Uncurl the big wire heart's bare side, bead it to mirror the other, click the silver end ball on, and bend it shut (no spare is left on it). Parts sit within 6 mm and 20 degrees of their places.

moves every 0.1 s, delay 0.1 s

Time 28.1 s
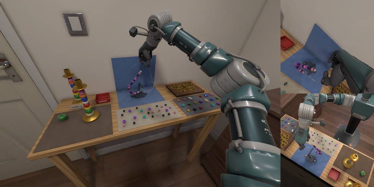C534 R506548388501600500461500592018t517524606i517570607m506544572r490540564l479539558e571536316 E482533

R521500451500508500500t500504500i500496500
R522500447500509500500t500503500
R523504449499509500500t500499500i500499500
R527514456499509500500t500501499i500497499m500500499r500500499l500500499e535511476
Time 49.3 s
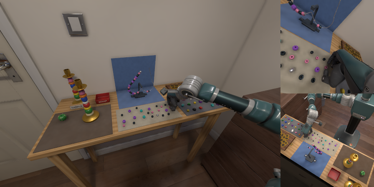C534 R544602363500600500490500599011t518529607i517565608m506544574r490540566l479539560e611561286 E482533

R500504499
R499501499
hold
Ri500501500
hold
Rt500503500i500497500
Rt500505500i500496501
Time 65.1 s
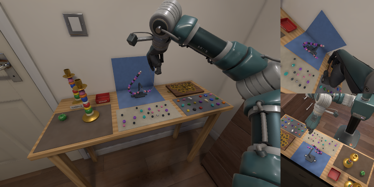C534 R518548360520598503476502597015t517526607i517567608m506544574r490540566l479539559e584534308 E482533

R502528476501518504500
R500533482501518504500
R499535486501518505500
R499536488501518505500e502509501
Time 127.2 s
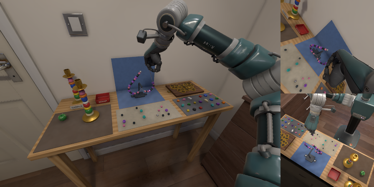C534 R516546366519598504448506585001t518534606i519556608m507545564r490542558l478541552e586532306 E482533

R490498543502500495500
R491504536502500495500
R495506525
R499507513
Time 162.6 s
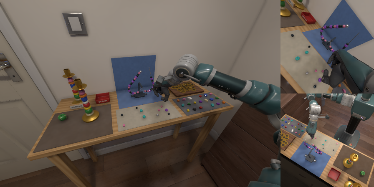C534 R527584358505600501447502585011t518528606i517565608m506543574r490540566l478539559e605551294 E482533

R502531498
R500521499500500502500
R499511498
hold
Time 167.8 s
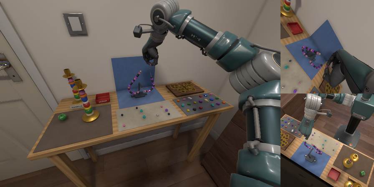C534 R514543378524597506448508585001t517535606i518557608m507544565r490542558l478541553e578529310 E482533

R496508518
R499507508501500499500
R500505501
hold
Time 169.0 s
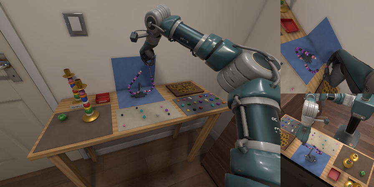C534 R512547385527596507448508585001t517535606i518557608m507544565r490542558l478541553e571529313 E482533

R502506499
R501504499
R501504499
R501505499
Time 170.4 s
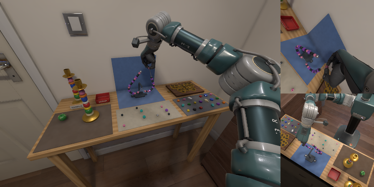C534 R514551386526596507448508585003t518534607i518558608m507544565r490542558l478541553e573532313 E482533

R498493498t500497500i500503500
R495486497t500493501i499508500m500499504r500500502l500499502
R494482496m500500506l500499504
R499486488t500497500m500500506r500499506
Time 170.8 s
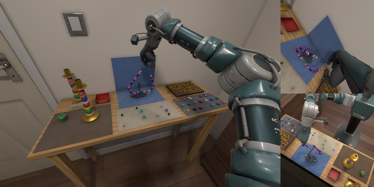C534 R512548385527596507448508585011t518528607i518564608m507544567r490542559l478540554e572530313 E482533

R506494479500501500500m500500505l500500503
R512499471501507501500t500500499m500499504r500499505
R514499467501513503500r500500502l501500502
R514500464501516504500r500500502
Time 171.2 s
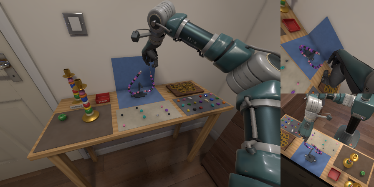C534 R516546376526596506453507588014t518526606i517567608m507543573r490540565l478540557e576529310 E482533

R514504465501517504500e523501485
R515510468501518504500l500499501
R517516472501518504500
R517524479501518504500
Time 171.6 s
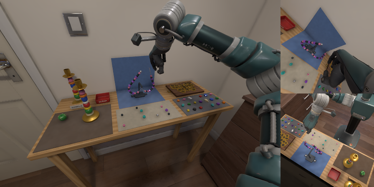C534 R522549363521598502476503597014t518526606i517567608m507543574r490540566l479539559e586530305 E482533

R516529486501518504500
R515533491501518504500
R514535495501518504500
R514535496501518504500
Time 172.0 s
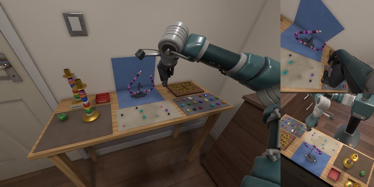C534 R529561358515599500502500600014t518526606i517567608m507543574r490540566l478539559e594536301 E482533

R514534496502518504500
R514534496502518504500
R513534496501518504500e510512495
R512535496501518504500e509510495
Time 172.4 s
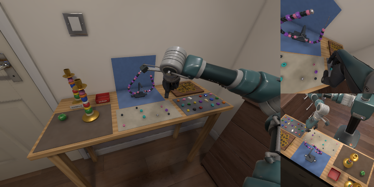C534 R535576357508600499528499596014t518526606i517567608m507543574r490540566l478539559e598543300 E482533

R511535496502517504500
R508533497502517504500
R505529498501515504500
R502522498501509502500
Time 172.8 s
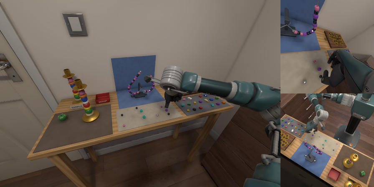C534 R539591356501600500551500586014t518526606i517567608m507543574r490540566l478539559e600547299 E482533

R500515499
R499507499500501500500
R499502499
hold
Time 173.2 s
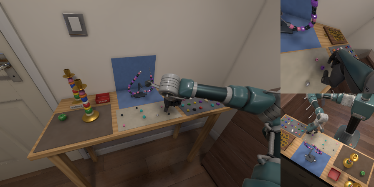C534 R539597356500600500556500583014t518526606i517567608m507543574r490540566l478539559e600550299 E482533

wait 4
R497507500
R496513501
R496515501
R498511499
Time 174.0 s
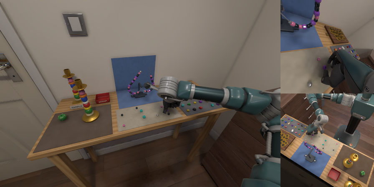C534 R538600356500600500556500583014t518526606i517567608m507543574r490540566l478539559e600550300 E482533

R499507498
R500504499
R500502499
hold
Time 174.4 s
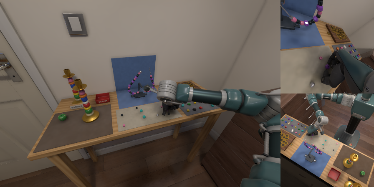C534 R538603356500600500556500583014t518526606i517567608m507543574r490540566l478539559e599551301 E482533

hold
Ri500501500
Rt500503500i500498500
Rt500505500i500495500
hold
Rt500503500i501495500
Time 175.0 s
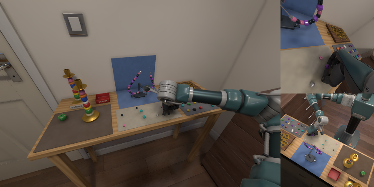C534 R538603356500600500556500583009t518529606i518564607m507543574r490540566l478539559e599551301 E482533

Rt500502500i501495500
hold
Rt500498500i500499500
Rt500501498i500498498m500500498r500500498l501500498
R499499499t500502498m500500497r500500497
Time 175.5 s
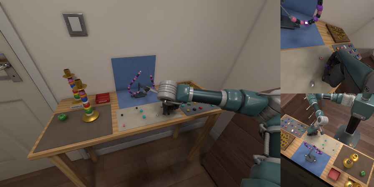C534 R538603356500600500556500583007t517530606i518560608m507543574r490540566l478539559e600551301 E482533

R499494499t500505499i500497499m500500497l501501497
R499487499500499500500t500503500m500500497r500500497
R499478499500494499500m500500497r500500497l500500498
R497470500500489498500t501503499i501496499m500500497r500500497l500500498
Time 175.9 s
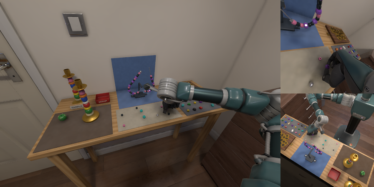C534 R538600356500600500555500583005t517532606i518560608m507543570r490540562l479540556e600551300 E482533

R493461501499485496500i501495498m500500497r500500497l500500498
R489456502498483495500t500503498m500500497l500501498e497482499
R486453502498482495500
R485453502499481496500t500503499m500501498r500501498l500501499
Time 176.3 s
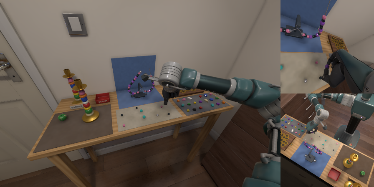C534 R535584357506600498535499594004t518532606i518560608m507543566r490540559l479540553e599546300 E482533

R484455502499481496500
R484455503499481495500
R483454503499481495500r499501499l500500499
R483454503498481495500
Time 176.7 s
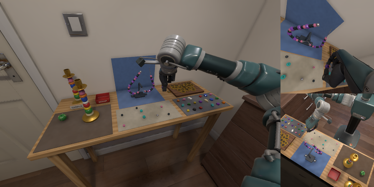C534 R529565358513599499508500600005t518532606i518560608m507544565r490541558l478541553e595539301 E482533

R482456506498481496500
R481460512499482496500
R480469522499482496500e477483509
R479479532499481495500
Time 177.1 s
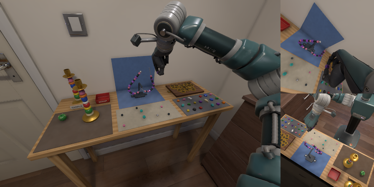C534 R522547363519598501481502598005t518532606i518560608m507544565r490542557l478541552e588531304 E482533

R480489539499481495500
R481497540499481495500
R485504535499484496500
R490506527500487497500
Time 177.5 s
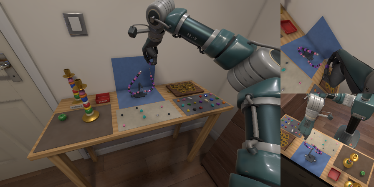C534 R514543379525597505456507589005t518532606i518560608m507544565r490542557l478541552e576527310 E482533

R495507516500492499500
R499507507
R500505501
hold
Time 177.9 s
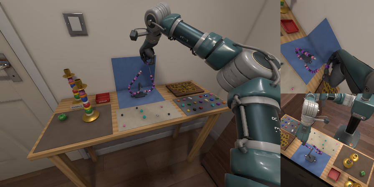C534 R512546385526596507448508585005t518532606i518560608m507544565r490542557l478541552e571529313 E482533

hold
hold
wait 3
R501503499
R502507499
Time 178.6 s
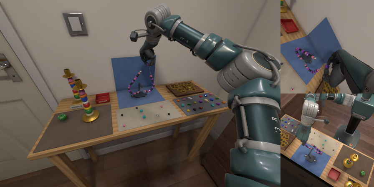C534 R512546385526596507448508585005t518532606i518560608m507544565r490542557l478541552e571529313 E482533

R502508499
R501505498501500499500
R501505499
R501505499500500500500
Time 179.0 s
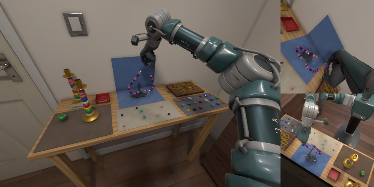C534 R513550385527596507448508585005t518532606i518560608m507544565r490542557l478541552e573530313 E482533

R501504499
hold
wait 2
R500501499t500501499i501497499
R500502499t499500500i500499500
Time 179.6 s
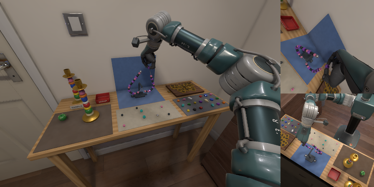C534 R514551385527596507448508585005t518532606i518560608m507544565r490542557l478541552e573531313 E482533

R500502499t500499500i500501500
Rt500498500i500502499
R499497499t501497500i500502499
R498493498t500496501i499503500
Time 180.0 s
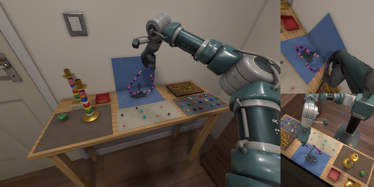C534 R514552385527596507448508585007t518531607i518561608m507544565r490542557l478541552e574532313 E482533

R495485497t499495500i499506500m500499504r500499502l500499502
R495481495t499497500i499505500m500500506r500499504l500499504
R501485484t499499499m500500506l500499503
R509494470500500501500m500500505l501498503
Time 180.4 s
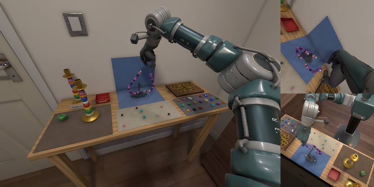C534 R513547385527596507448508585014t517526607i517567608m507543568r490541559l478540554e572529313 E482533

R517499457499500503500m500500504r500500502l501499503
R520501450499500505500e541508478
R522508450498500506500r500500502
R524519454498500506500r500500502l501500502
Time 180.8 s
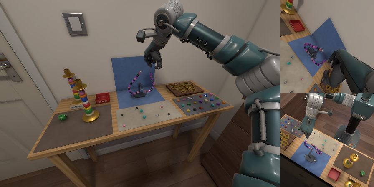C534 R519546369523597507447507585015t517526606i517568608m507544574r490541562l478539558e584531306 E482533

R524534466498500506500r500500502
R523545478498500506500r500500502
R522551487497500506500
R522552490497500506500
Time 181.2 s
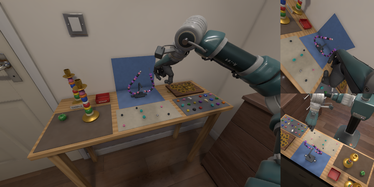C534 R528559355515599505447503585015t517526606i517568608m507544574r490541565l479538559e601543296 E482533

R522552491498500505500
R521551492499501505500
R516548493498501506500
R511543495498500506500
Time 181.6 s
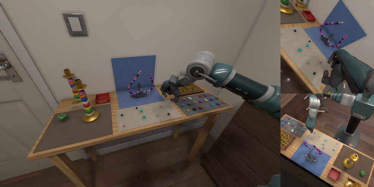C534 R537581352507600502447502585015t517526606i517568608m507544574r490541565l479538560e612555285 E482533

R505533497499500504500
R502523498500500502500
R500512499
hold
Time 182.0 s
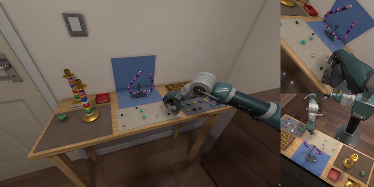C534 R540596351501600500447500585015t517526606i517568608m507544574r490541565l479538560e616560278 E482533

hold
R499499499
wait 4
R498507498
R496513497
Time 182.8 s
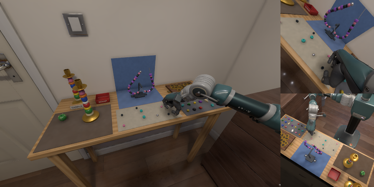C534 R540597351500600500447500585015t517526606i517568608m507544574r490541565l479538560e616561278 E482533

R497515497
R498512498
R500507499
R500504499
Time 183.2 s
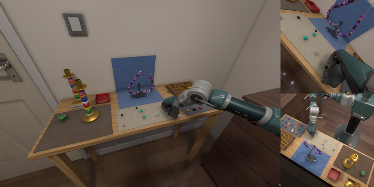C534 R539603350500600500447500585015t517526606i517568608m507544574r490541565l479538560e616561278 E482533

hold
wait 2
Rt500505500i500495500
hold
hold
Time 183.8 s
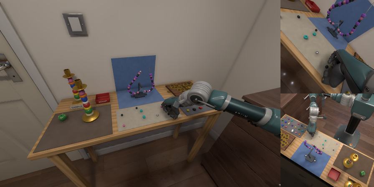C534 R539603350500600500447500585013t517527606i517567607m507544574r490541565l479538560e616562277 E482533

Ri500496500
Ri500496501
Rt500502500i500496501
Rt500503500i500496500
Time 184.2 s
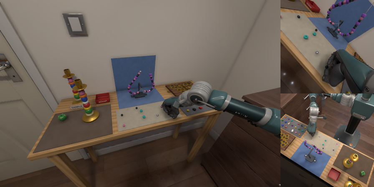C534 R539604350500600500447500585007t517531606i518562607m507544574r490541565l479538560e616562277 E482533

Rt501504500i501495500
Ri501495500
Rt500499500i500499500
Rt500501498i500498498m500500499r500500499l500501499
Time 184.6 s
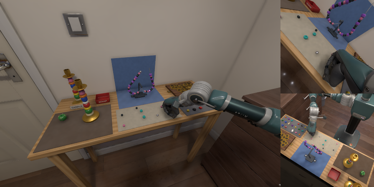C534 R539603350500600500447500585002t518534607i519557608m507544574r490541565l479538560e616561277 E482533

Rt500503498m500500497r500500497l501500497
R499497499t501505498i501497499
R499490499t500503499m500500497r500500497l501500497
R498479499m500500497r500500497l500500497
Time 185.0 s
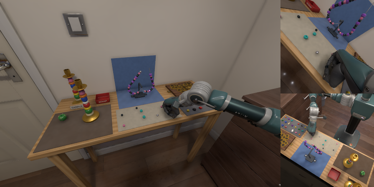C534 R539603350500600500447500585001t517534606i519557607m507544572r490541563l479539557e616561277 E482533

R497469500501500498500t500501499i500498499m500500497
R493459501501500496500m500500497r500501498l500501499
R487452503501500495500e487481521
R483447505501500495500t500501500r500501500
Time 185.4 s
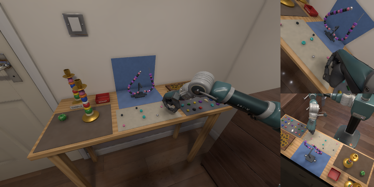C534 R538592351503600501447501585001t517535606i519557608m507544568r490541560l479539554e614559281 E482533

R482446507502500495500
R481447506501499495500
R481447506501500495500
R480448508501500495500e473468522
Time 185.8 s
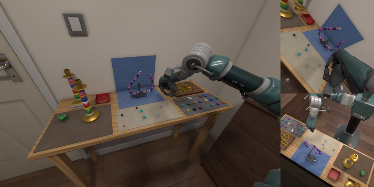C534 R532570353510599503447503585001t517534606i519557608m507544567r490542560l479540555e606549292 E482533

R479449511502500495500
R478455519502500494500
R476467530502500495500
R476481541501500495500
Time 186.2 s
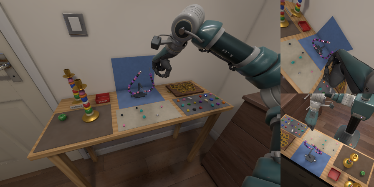C534 R523548359517598505447505585001t517534606i519557608m507544567r490542560l479540555e594535301 E482533

R478492548502500495500t500503499i500497499m500500501
R481500546502500495500
R485504539502500495500t501504499m499500500r500500499l500501499
R490506526t501504498i501496498m500500499
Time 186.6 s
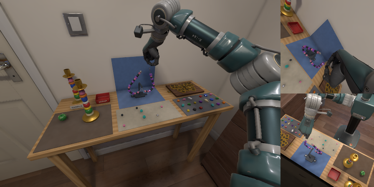C534 R515544377524597505448508585001t517534606i519557608m507544568r490542560l479540555e576529310 E482533

R496508514m500500498r500501498l500501499
R500508505l500500499
R501504501t500502499i500497499
Rm500500501r500499501l500500501
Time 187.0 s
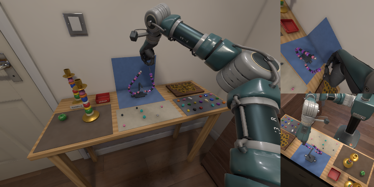C534 R512547385526596506448509585000t518535606i519556608m507544566r490542558l478541553e571530313 E482533

hold
Rm500500502r500499502
hold
hold
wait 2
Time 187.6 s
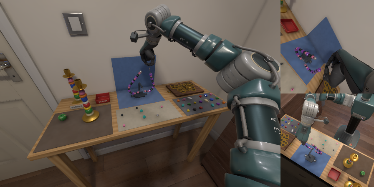C534 R512547385526596507448508585001t517535606i518556608m507544568r490541560l478541554e571530313 E482533

R501502499
R502504500
R502504500
R501503499501499499500
R501503499
